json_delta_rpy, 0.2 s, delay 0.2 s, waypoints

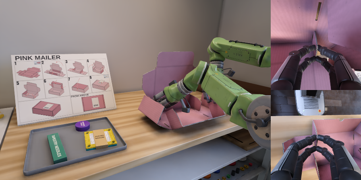R 502 -118 84, -26 25 -93, 6 97 24, 0, tips 19 -4 145, 18 10 146, -18 6 145, -18 -5 145. L 592 124 67, 70 22 -68, -16 97 15, 0, tips 18 7 146, 18 -6 145, -18 -5 145, -18 5 145. Base. Camera 15 547 353, 84 -45 -29, -46 -89 3

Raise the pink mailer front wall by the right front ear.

{"right": {"position": {"x": 19.8, "y": 0.5, "z": -8.7}, "rotation": {"roll": -4.9, "pitch": -13.6, "yaw": 1.0}, "thumb": {"thumb_x": -0.7, "thumb_y": 11.1, "thumb_z": -5.9}, "index": {"index_x": 0.0, "index_y": -22.3, "index_z": -11.8}, "middle": {"middle_x": 0.0, "middle_y": -21.1, "middle_z": -11.1}, "ring": {"ring_x": 0.0, "ring_y": 20.2, "ring_z": -11.1}}, "left": {"position": {"x": -0.2, "y": 0.0, "z": -5.4}, "rotation": {"roll": 0.0, "pitch": 0.5, "yaw": 0.0}, "thumb": {"thumb_x": 0.3, "thumb_y": -18.8, "thumb_z": -10.9}, "index": {"index_x": 0.0, "index_y": 20.1, "index_z": -10.2}, "middle": {"middle_x": 0.0, "middle_y": 21.5, "middle_z": -12.7}, "ring": {"ring_x": 0.0, "ring_y": -22.4, "ring_z": -13.0}}, "base": {"forward": 0.1, "left": 0.0, "turn_left": 0.0}}
